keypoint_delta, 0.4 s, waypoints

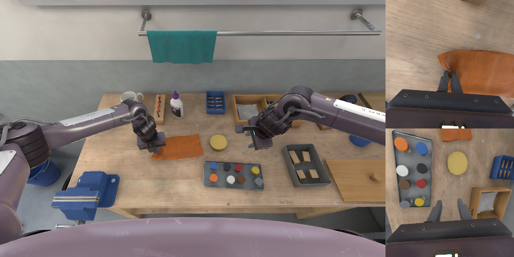R 227 598 344, -4 97 25, -13 -26 96, 38. L -168 725 364, 3 100 4, 99 -4 16, 7. Base. Head 0 56. Camera 739, 0 83 56, 100 0 0

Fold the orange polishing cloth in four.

R499499502501500497501502497 L504502500496500499504500501 B500500500
